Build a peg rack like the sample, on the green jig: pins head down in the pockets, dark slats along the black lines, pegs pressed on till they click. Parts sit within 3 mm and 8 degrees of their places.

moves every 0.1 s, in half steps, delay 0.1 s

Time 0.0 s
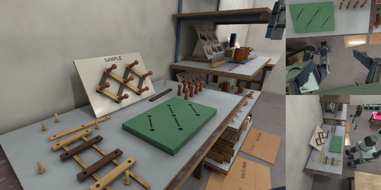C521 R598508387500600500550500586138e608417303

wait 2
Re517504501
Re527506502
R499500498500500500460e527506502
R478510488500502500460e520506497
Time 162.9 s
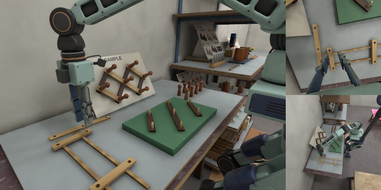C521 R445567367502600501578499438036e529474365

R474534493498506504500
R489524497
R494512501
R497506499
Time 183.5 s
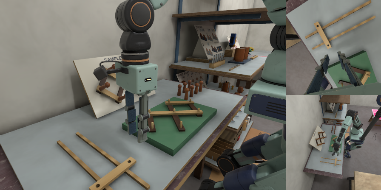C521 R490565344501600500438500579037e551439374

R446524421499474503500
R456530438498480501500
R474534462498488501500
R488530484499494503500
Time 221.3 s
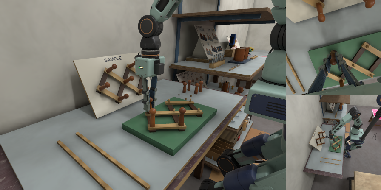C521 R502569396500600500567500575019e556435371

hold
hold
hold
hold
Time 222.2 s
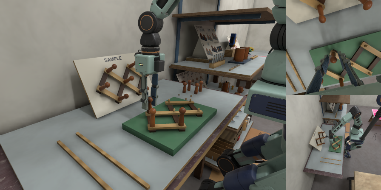C521 R502564396500600500567500575038e559433371

R508400514
R527418542
R542446568
R554480586e529484527
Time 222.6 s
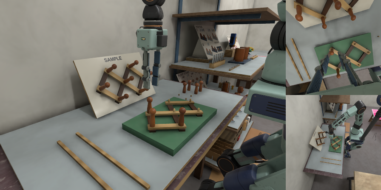C521 R505544400499600500567500575038e572425374

R559504595e514492526
R562516596
R561520597
R561520597
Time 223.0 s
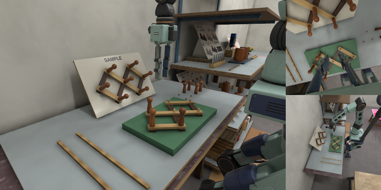C521 R517543419500600500567501575038e577422380

R561520594
R562520596
R561522594
R561522597e481514541
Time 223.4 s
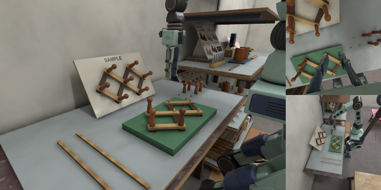C521 R530547439500600499567501575038e576423389

R561520594
R560520592
R561520594
R560524592
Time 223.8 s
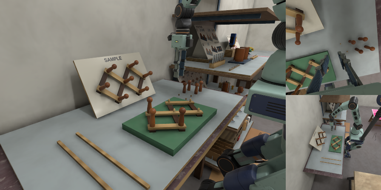C521 R544552460500600499567501575038e572426399

R555528588
R550534575
R534536550
R514534522
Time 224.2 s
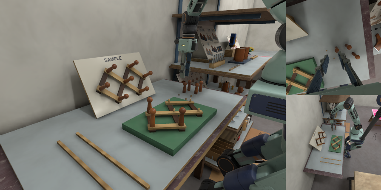C521 R556558478500600499567501575038e570432413

R501526506e484514508
Re487506499
hold
hold
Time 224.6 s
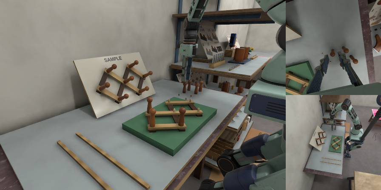C521 R557564481500600500567500575038e567435417

hold
R496526498
R493554497
R494568499
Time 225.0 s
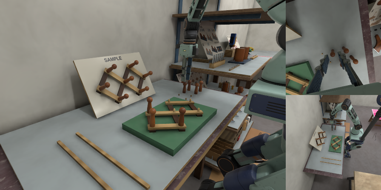C521 R557565481500600500567500575038e567436418

R500560500502500499500
R500540500
R499522498
R500510500
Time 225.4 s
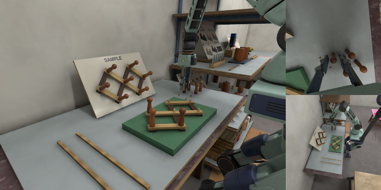C521 R556578481500600500566500575038e563442423

hold
R500500500
hold
hold
hold
R500500500500500500462
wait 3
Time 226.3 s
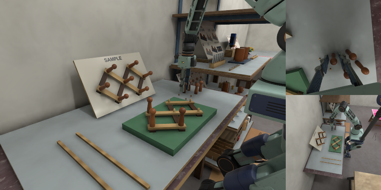C521 R556579481500600500567500575038e563442424

hold
hold
hold
hold
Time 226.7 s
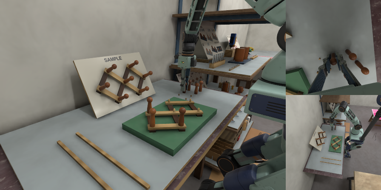C521 R556579481500600500567500575019e563442424

R499486494
R494462483
R486450459
R474452429
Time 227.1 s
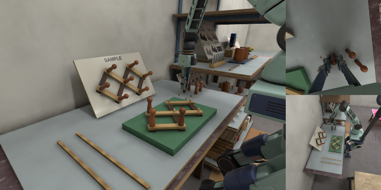C521 R556575479500600501567499575019e564440421

R466464408
R462474399
R464482397
R464484397
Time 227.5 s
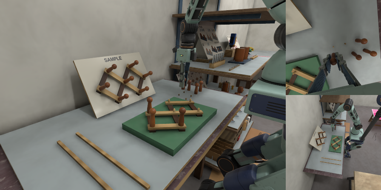C521 R549567461500600501567499575018e567431406

R464482397e515478434
R464482397e518480434
R464484397e522482441
R463484396e525484446
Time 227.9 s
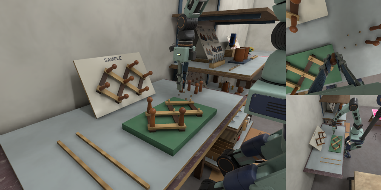C521 R541563439500600501567499575018e570426391

R463484396498500501500e524486452
R461482397
R464486397
R465490399
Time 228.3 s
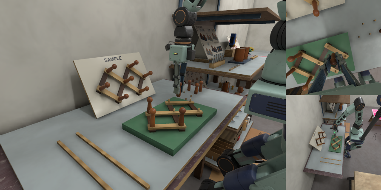C521 R533560417500600501567499575018e576422380

R470502415
R480516442
R490524469
R495518489
